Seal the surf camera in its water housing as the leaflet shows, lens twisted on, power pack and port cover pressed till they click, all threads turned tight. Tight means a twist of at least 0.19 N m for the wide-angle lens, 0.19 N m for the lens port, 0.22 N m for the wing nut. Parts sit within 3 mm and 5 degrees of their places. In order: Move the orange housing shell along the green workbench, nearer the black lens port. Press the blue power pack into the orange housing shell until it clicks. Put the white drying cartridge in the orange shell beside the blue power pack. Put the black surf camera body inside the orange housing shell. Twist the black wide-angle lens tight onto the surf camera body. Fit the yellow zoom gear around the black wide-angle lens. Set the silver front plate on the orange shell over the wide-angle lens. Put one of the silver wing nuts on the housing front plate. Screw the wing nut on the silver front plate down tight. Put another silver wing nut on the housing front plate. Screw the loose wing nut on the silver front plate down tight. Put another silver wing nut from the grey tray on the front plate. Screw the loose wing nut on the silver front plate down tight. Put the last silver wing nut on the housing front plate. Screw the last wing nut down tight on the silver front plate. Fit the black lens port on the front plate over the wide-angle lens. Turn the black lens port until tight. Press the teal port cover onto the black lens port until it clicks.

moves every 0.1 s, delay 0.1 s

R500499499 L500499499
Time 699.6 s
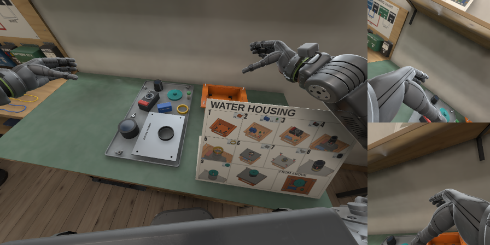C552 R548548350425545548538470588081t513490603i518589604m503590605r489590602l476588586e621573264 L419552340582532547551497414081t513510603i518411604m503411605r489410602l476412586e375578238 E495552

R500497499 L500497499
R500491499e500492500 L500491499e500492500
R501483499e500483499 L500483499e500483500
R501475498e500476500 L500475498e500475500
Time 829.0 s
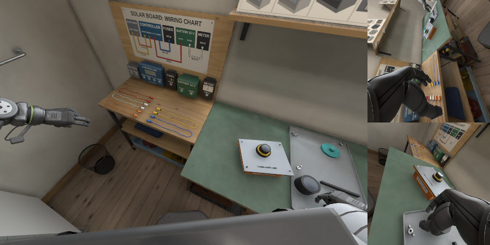C552 R632651265492600497459499591012t513522605i513556605m505536563r492534555l482533550e598591196 L389610333493591542402500483056t513495605i520426606m505426606r492466555l482467550e371564241 E495552

R502529497
R501515499500499498500
hold
R500501500
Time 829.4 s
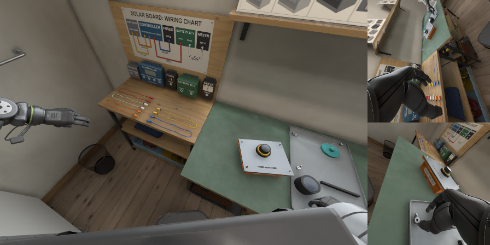C552 R634663264499600500454500589012t513522605i513556605m505536563r492534555l482533550e596596198 L389610333493591542402500483056t513495605i520426606m505426606r492466555l482467550e371564240 E495552

hold
hold
hold
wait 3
R500511500
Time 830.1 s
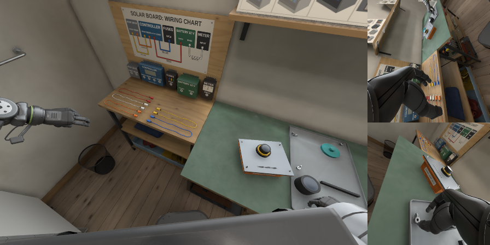C552 R634663264500600500454500589012t513522605i513556605m505536563r492534555l482533550e596596199 L389610333493591542402500483056t513495605i520426606m505426606r492466555l482467550e371564241 E495552

R500523501t500503500i500498500
R500529501t500506499i500497500
R500526500500500499500t500510497i501493498m500500498r500500498l501500498
R500516499t500502500i500499500m500501500r499500500l501500500
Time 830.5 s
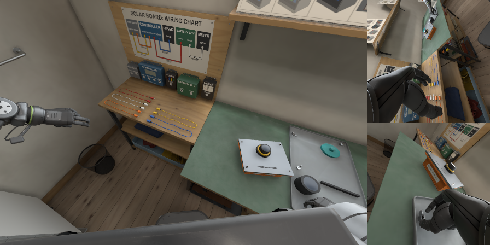C552 R634671264499600500454500589007t513525604i513554605m505536563r492534555l482533550e595599202 L389610333493591542402500483056t513495605i520426606m505426606r492466555l482467550e371564241 E495552

R500507499t500498500r500500501
Rt500499500i500499500m500500501r500500501l500500501
Rt500506498i501493498m500500498r500500499l500500499
Rt501511497i502489497r500500497l500500498
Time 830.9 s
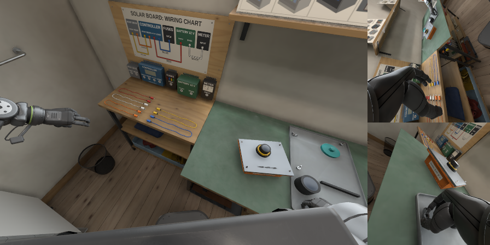C552 R634674264500600500454500589006t513527604i513553605m505537562r492534556l482533550e595600203 L389610333493591542402500483056t513495605i520426606m505426606r492466555l482467550e371564241 E495552

Rt501508498i501492498m500500497
Rm500500497r500500498l501500498
Rt501508498i501493498r500500498l501500498
Ri501492498m500500497r500500498
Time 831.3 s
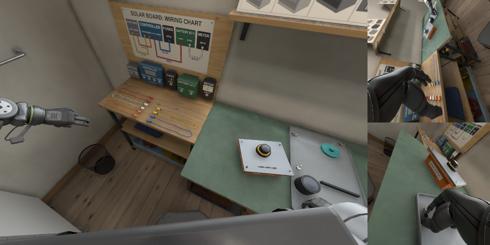C552 R634674264500600500454500589003t513528604i513551605m505537559r492534553l482533548e595600203 L389610333493591542402500483056t513495605i520426606m505426606r492466555l482467550e371564241 E495552

Rt501509497i501492497r500500498l500500498
Rt501509497i501491497m500500497r500500498l500500498
Rt501510497r500500498
Ri501490497m500500498r500500498l500500498
hold
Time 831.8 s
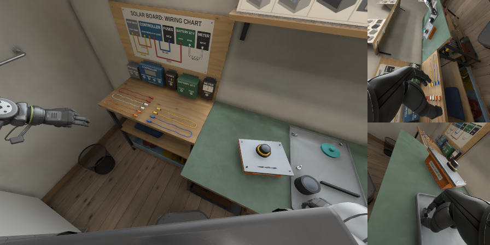C552 R634674264500600500454500589002t513529604i513551605m505537555r492533550l482533545e595600203 L389610333493591542402500483056t513495605i520426606m505426606r492466555l482467550e371564241 E495552

R501500500m500501498r500501498l500501499
hold
hold
R500501500
hold
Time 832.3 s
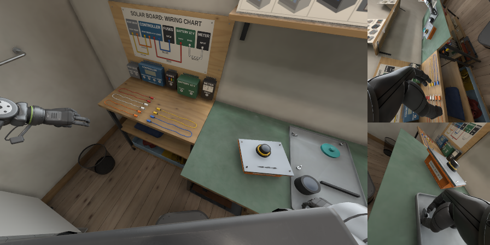C552 R634674264500600500454500589003t513529604i513550605m505538553r492534548l482534543e595600203 L389610333493591542402500483056t513495605i520426606m505426606r492466555l482467550e371564241 E495552

Rr500501499l500501499
R500499500
R500497500
R500489499
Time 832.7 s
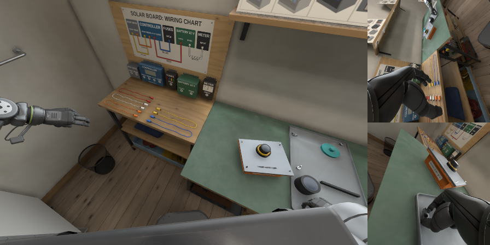C552 R634674265500600500454500589003t513529604i513550605m505538553r492535547l482535543e595600203 L389610333493591542402500483056t513495605i520426606m505426606r492466555l482467550e371564241 E495552

R500478499
R500463500
R498450501e505477480
R489445507e504476480
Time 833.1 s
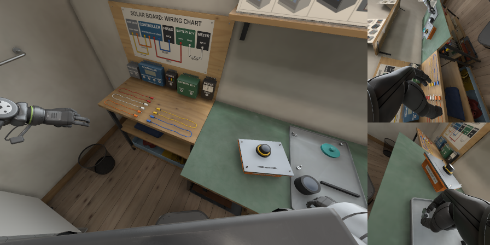C552 R634664265501600500454501589003t513529604i513550605m505538553r492535547l482535543e595597200 L389610333493591542402500483056t513495605i520426606m505426606r492466555l482467550e371564240 E495552

R476448516500498501500e502480483
R463461526500497501500e500488490
R453477534500497501500e500498498
R446489538501497501500e495512506
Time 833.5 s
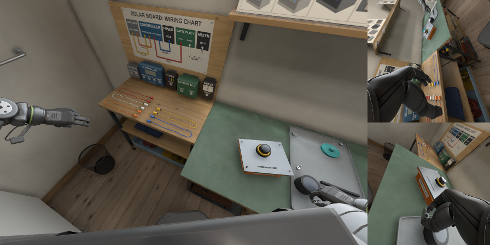C552 R625647271501600499452501588003t513529604i513550605m505538553r492535547l482535543e596590194 L389610333493591542402500483056t513495605i520426606m505426606r492466555l482467550e371564241 E495552

R444495540501496501500e492522512
R444497541501496500500e495523517
R444497541501497500500e500520521
R444497541501497501500e506515525
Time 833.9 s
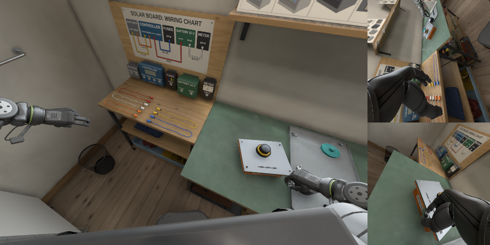C552 R605645286501600499448501586003t513529604i513550605m505538553r492535547l482535543e595595197 L389610333493591542402500483056t513495605i520426606m505426606r492466555l482467550e371564240 E495552

R443497541501497501500e510514529
R446499538501496501500e508516533
R450502535500496500500
R461506528
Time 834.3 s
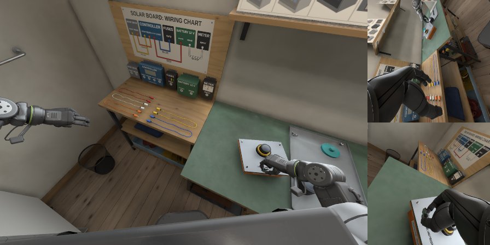C552 R584645300501600500445501583003t513529604i513550605m505538553r492535547l482535543e598601207 L389610333493591542402500483056t513495605i520426606m505426606r492466555l482467550e371564240 E495552

R474512518
R487512509501499501500
R495508502
hold
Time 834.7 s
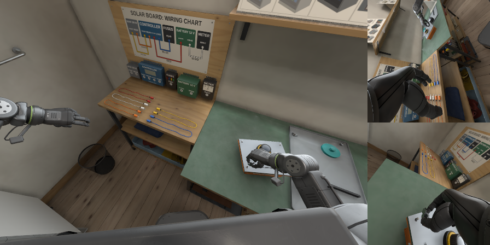C552 R576648307501600499443501582003t513529604i513550605m505538553r492535547l482535543e597606215 L389610333493591542402500483056t513495605i520426606m505426606r492466555l482467550e371564240 E495552

hold
hold
hold
hold
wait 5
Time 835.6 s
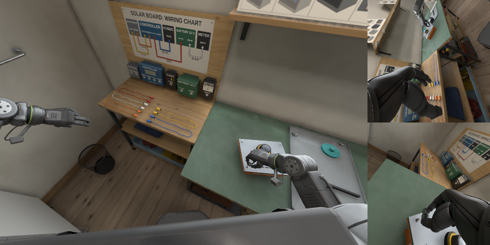C552 R575649307501600500443500582003t513529604i513550605m505538553r492535547l482535543e597606215 L389610333493591542402500483056t513495605i520426606m505426606r492466555l482467550e371564240 E495552

R501502499501501501500
R501504499501501502500
R501506498
R501507498
R501507499
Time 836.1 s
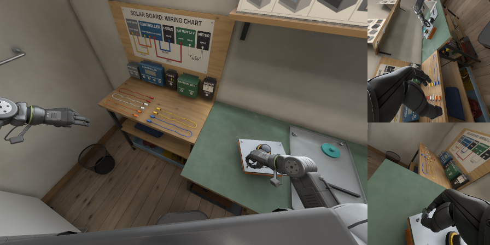C552 R575650307499600501444499583003t513529604i513550605m505538553r492535547l482535543e596607215 L389610333493591542402500483056t513495605i520426606m505426606r492466555l482467550e371564240 E495552

R500506499
R500506499
R501506499
R501505500
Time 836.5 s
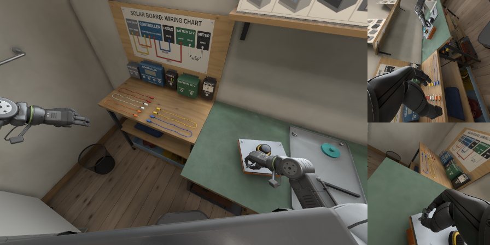C552 R575653307499600501444499583003t513529604i513550605m505538553r492535547l482535543e595607215 L389610333493591542402500483056t513495605i520426606m505426606r492466555l482467550e371564240 E495552

R501504500
R500502500
R499501499
R499501498
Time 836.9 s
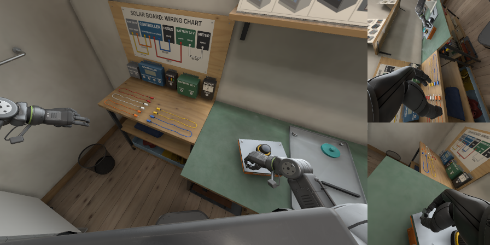C552 R575654307499600501444499583003t513529604i513550605m505538553r492535547l482535543e595608215 L389610333493591542402500483056t513495605i520426606m505426606r492466555l482467550e371564240 E495552

R500501497
R502501497
R503501498
R503501500
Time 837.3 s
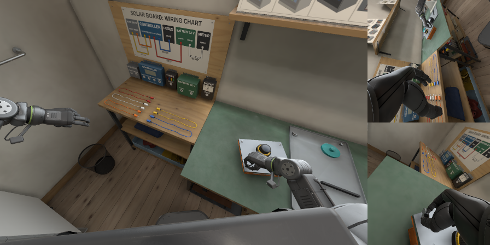C552 R575655306499600501444499583003t513529604i513550605m505538553r492535547l482535543e595608215 L389610333493591542402500483056t513495605i520426606m505426606r492466555l482467550e371564240 E495552

R502502500
R500503500
R500503499
R500502499
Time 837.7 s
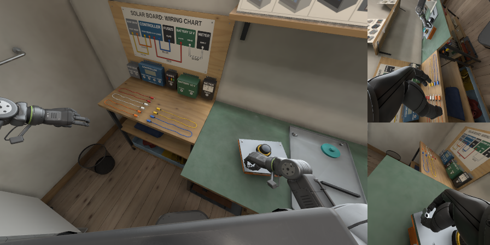C552 R576656307499600501444499583003t513529604i513551605m505538553r492535547l482535543e595608215 L389610333493591542402500483056t513495605i520426606m505426606r492466555l482467550e371564240 E495552

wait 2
Rt501505499i501495499
R501499499t500501500i500500501
R501494499t500499500i500501500
R500489500t500498500i500501500
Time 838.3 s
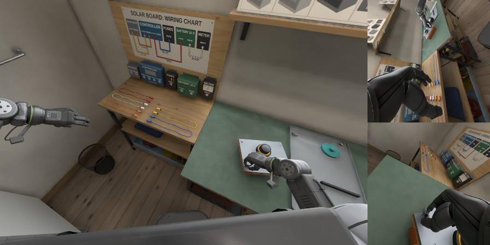C552 R575656307499600501444499583004t513528604i513552606m505538553r492535547l482535543e595608215 L389610333493591542402500483056t513495605i520426606m505426606r492466555l482467550e371564240 E495552

R497486504t500498500i500502499
R493487509500500499500t500497500i500503500
R489490515t500491500i500509500m500501503r500500503l500499501
R487494518t500490500i500509500m500499505r500499503l500498504
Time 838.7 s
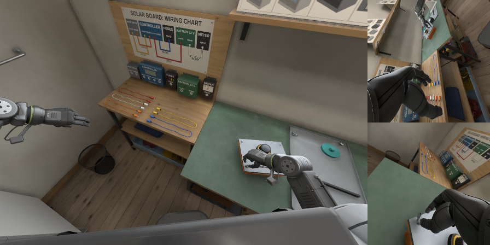C552 R574651309500600500444499583008t513526604i513554605m505538553r492535547l482535543e596608217 L389610333493591542402500483056t513495605i520426606m505426606r492466555l482467550e371564240 E495552

R489501517m500500505r500499506l500499503
R492508512500500500500m500500505l501499505
R496511506m500500504
R499510502m500499504r500500502l500499503e494505503
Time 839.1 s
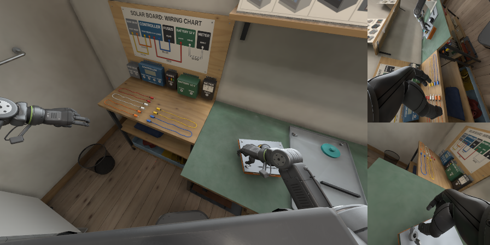C552 R570652315500600500444500583021t513517604i513562605m505538559r492534553l482533547e595611223 L389610333493591542402500483056t513495605i520426606m505426606r492466555l482467550e371564240 E495552

R503506500500498500500e497502502
R506503501500497500500r500500502l500500502e502499503
R508501500500496500500
R508500499500496500500
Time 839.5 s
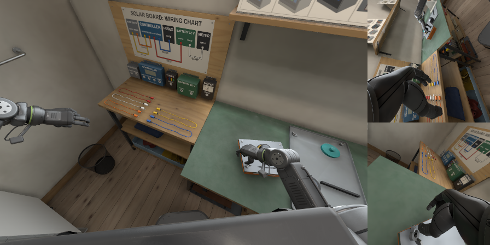C552 R571655315500600500442500581021t513516604i513563605m505537562r492534555l482533550e594612224 L389610333493591542402500483056t513495605i520426606m505426606r492466555l482467550e371564240 E495552

R508500497500496500500
R507500495500496500500
R506499493500496500500
R505499491500496500500
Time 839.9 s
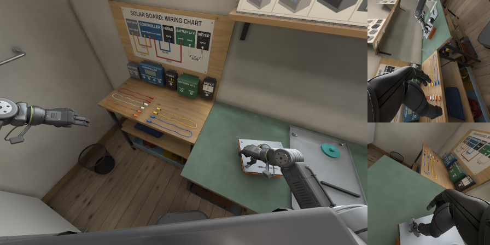C552 R573655314500600500438500578021t513516604i513563605m505537562r492534555l482533550e596610224 L389610333493591542402500483056t513495605i520426606m505426606r492466555l482467550e371564240 E495552

R503500490500496500500
R502500490500496500500t500496501
R500500489500496500500t501494501
R498500489500496500500t502492502
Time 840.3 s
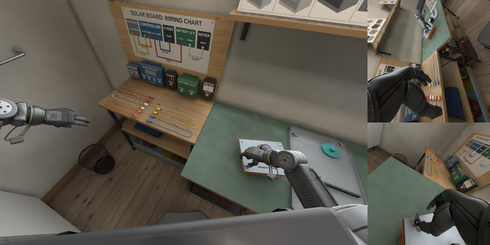C552 R574655311500600500434500575015t511522603i513563605m505537562r492534555l482533550e598608222 L389610333493591542402500483056t513495605i520426606m505426606r492466555l482467550e371563240 E495552

R496501489500496500500t503491502
R494501490500496500500t505490501
R492502492500496501500t506492501
R490501495500497501500t508495500
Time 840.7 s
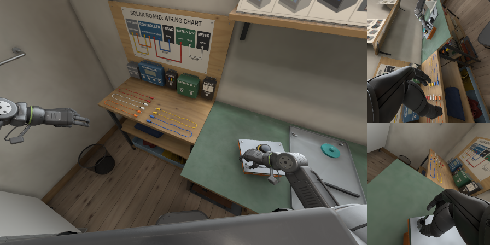C552 R572655309501600500430500571023t508514605i513563605m505537562r492534555l482533550e599607221 L389610333493591542402500483056t513495605i520426606m505426606r492466555l482467550e371563240 E495552

R490500497500497501500t508498500
R490500499500496500500t507501500
R491500501500496500500t506504500
R492499503500496500500t505506500
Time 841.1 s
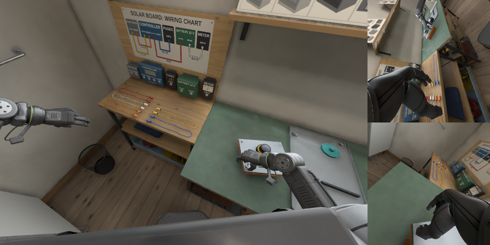C552 R569655308500600500426500568029t513509605i513563605m505537562r492534555l482533550e599607221 L389610333493591542402500483056t513495605i520426606m505426606r492466555l482467550e371564240 E495552

R493499505500496500500t504507500
R494499506500496500500t502509500
R497499507500496500500t501510500
R499500507500496501500t499510500
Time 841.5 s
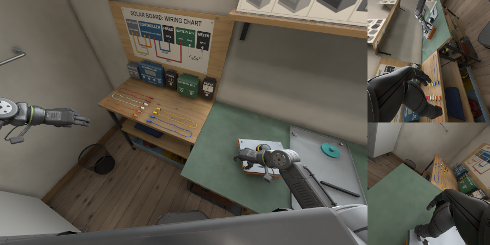C552 R567655310501600500423500564026t517511605i513563605m505537562r492534555l482533550e599607225 L389610333493591542402500483056t513495605i520426606m505426606r492466555l482467550e371564240 E495552

R501500507500496501500t498509499
R504500507500497500500t497508499
R505499506501496500500t495506499
R507499504501496500500
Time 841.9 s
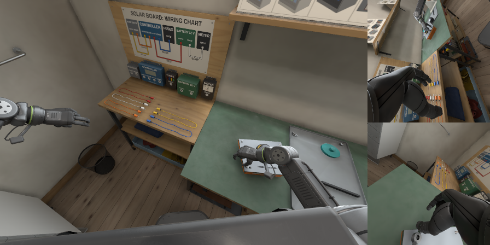C552 R567655313500600500420500560019t518518605i513563605m505537562r492534555l482533550e601608228 L389610333493591542402500483056t513495605i520426606m505426606r492466555l482467550e371564240 E495552

R508500502500496500500t494502499
R509500501500496500500t494500499
R510500499500496500500t494498500
R510500496500496500500t494496500
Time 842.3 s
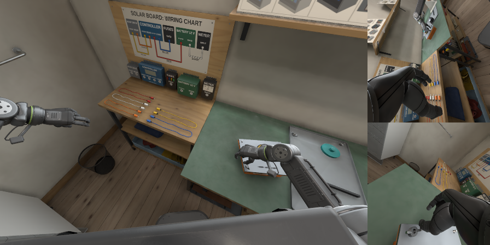C552 R570655314500600500417500556014t514523603i513563605m505537562r492534555l482533550e602607230 L389610333493591542402500483056t513495605i520426606m505426606r492466555l482467550e371564240 E495552

R509500494500496500500t495494501
R508500492500496500500t496492501
R506501491500496500500t497491501
R504501490500496500500t499490501
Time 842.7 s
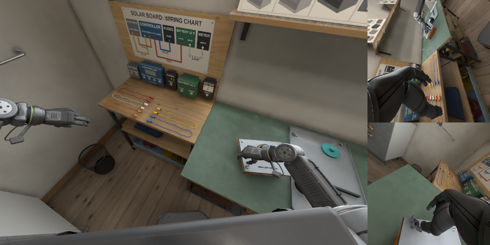C552 R572655312500600500415500552015t510522604i513563605m505537562r492534555l482533550e604605230 L389610333493591542402501483056t513495605i520426606m505426606r492466555l482467550e371564240 E495552

R502501489500496500500t500490501
R501501489500496500500t502490501
R499501489500496500500t504492501
R496500489500496500500t506493501
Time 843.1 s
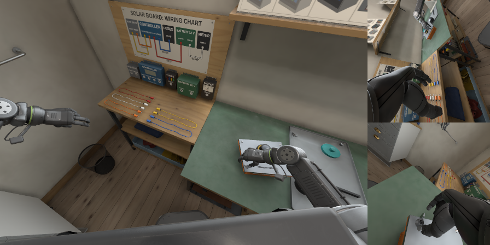C552 R572655309500600500412500547022t507515604i513563605m505537562r492534555l482533550e605604228 L389610333493591542402500483056t513495605i520426606m505426606r492466555l482467550e371563240 E495552

R494500491500496500500t507496500
R493500492500496500500t508498500
R492500494500496500500t508500500
R491500496500496500500t508503500
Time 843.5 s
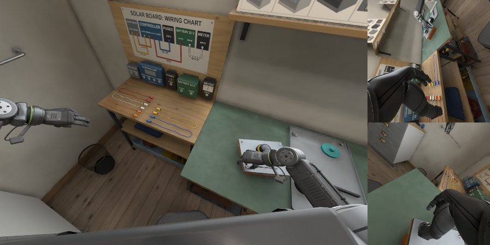C552 R570655307500600501410500543028t509509604i513563605m505537562r492534555l482533550e605603227 L389610333493591542402500483056t513495605i520426606m505426606r492466555l482467550e371563240 E495552

R490500498500496500500t507505500
R491500500499496500500t506507500
R492499503500496500500t505509500
R493499505500496500500t503510500
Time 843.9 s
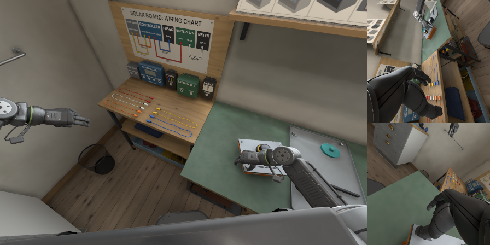C552 R567655307500600500407500538028t515509605i513563605m505537562r492534555l482533550e605603228 L389610333493591542402500483056t513495605i520426606m505426606r492466555l482467550e371564240 E495552

R495499506500496500500t501511499
R497500506500496500500t499510499e503499512
R500500507500496500500t497509499e506495513
R502500507500496501500t495507499e508493513
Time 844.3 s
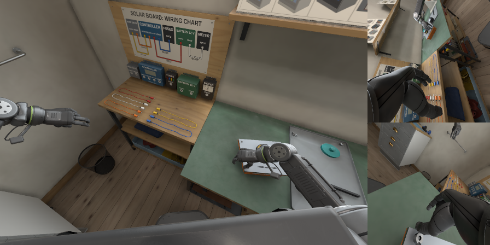C552 R565655309501600500406500533021t519516604i513563605m505537562r492534555l482533550e605604232 L389610333493591542402500483056t513495605i520426606m505426606r492466555l482467550e371564240 E495552

R505499506500496501500
R506500505500496500500t494503500
R507500504501496500500t494501500
R508500502500496500500t493498500
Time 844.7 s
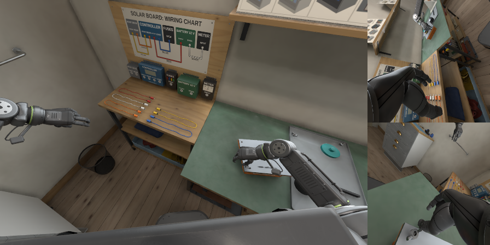C552 R567655311500600500404500528015t516522604i513563605m505537562r492534555l482533550e608602236 L389610333493591542402500483056t513495605i520426606m505426606r492466555l482467550e371564240 E495552

R509500500500496500500t494496500e506494504
R510500498500496500500t494495500e509491503
R510500496500496500500t496493501e510489502
R509500493500496500500t497492501e509489501
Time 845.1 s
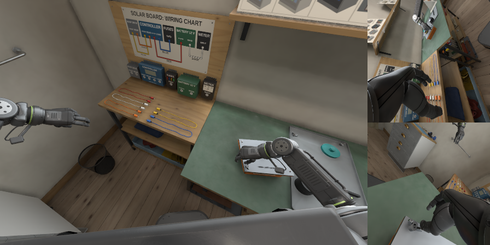C552 R570655311500600500403500524015t511523603i513563605m505537562r492534555l482533550e610600238 L389610333493591542402501483056t513495605i520426606m505426606r492466555l482467550e371564240 E495552

R508501492500496500500t498491501e507490499
R506501490500496500500t500491501
R504501489500496500500t501490501
R502500488500496500500t503491501
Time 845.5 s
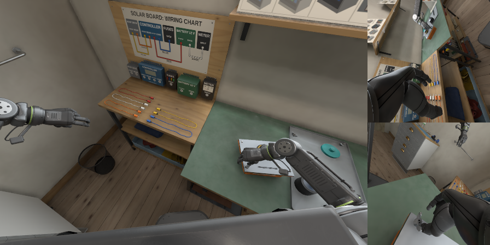C552 R572656309500600500402500519019t508518604i513563605m505537562r492534555l482533550e612597237 L389610333493591542402500483056t513495605i520426606m505426606r492466555l482467550e371564240 E495552

R500500488500496500500t504493500
R498500489500496500500t506495500
R496500490500496500500t507497500
R494500491499496500500t508499501
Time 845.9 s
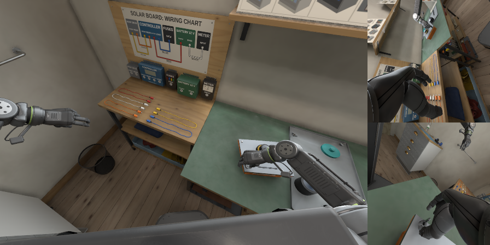C552 R571656306500600501401500514026t508511604i513563605m505537562r492534555l482533550e613595236 L389610333493591542402500483056t513495605i520426606m505426606r492466555l482467550e371563240 E495552

R495500493t508502501
Rt508504500
Rt507506500
Rt506508500
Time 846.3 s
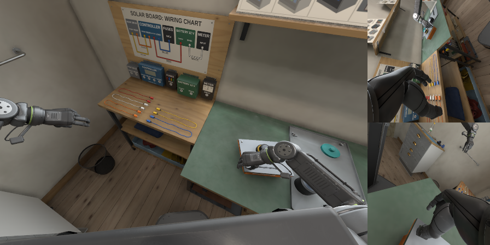C552 R570656304500600500401500510028t513509605i513563605m505537562r492534555l482533550e613595236 L389610333493591542402500483056t513495605i520426606m505426606r492466555l482467550e371564240 E495552

Rt504508500
Rt503508499
Rt502508499
R499500498
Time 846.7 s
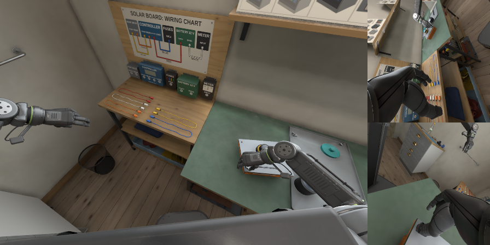C552 R570656304500600500401500511024t515514605i513563605m505537562r492534555l482533550e613595236 L389610333493591542402500483056t513495605i520426606m505426606r492466555l482467550e371564240 E495552

R496500497500498500500t501507499
R493500497500497500500t500506499
R491499498500496500500t499506499
R491499500500496500500t499506500
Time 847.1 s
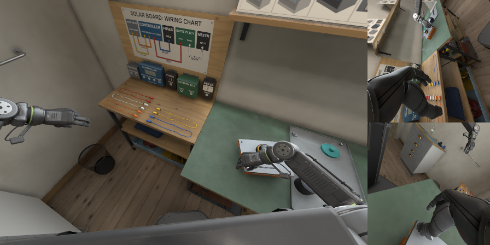C552 R568656304500600500400500508022t515516604i513563605m505537562r492534555l482533550e613595236 L389610333493591542402500483056t513495605i520426606m505426606r492466555l482467550e371564240 E495552

R491499502500496500500e500501509
R493499504501496501500t498506500e502499511
R495500506500496501500e503497513
R497500507500496500500t497503499e503497514
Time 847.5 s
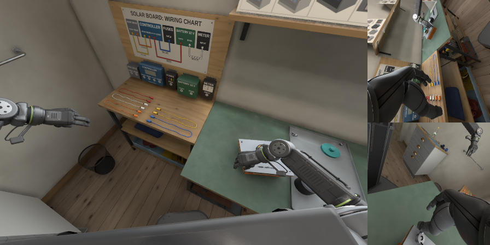C552 R566655305500600500400500503018t516519605i513563605m505537562r492534555l482533550e613596239 L389610333493591542402500483056t513495605i520426606m505426606r492466555l482467550e371564240 E495552

R500500507500496500500t496501499e502496514
R502499507500496500500e502496512
R503499506500496500500t495498500e503495512
R505500506501496500500t495497500e503495510
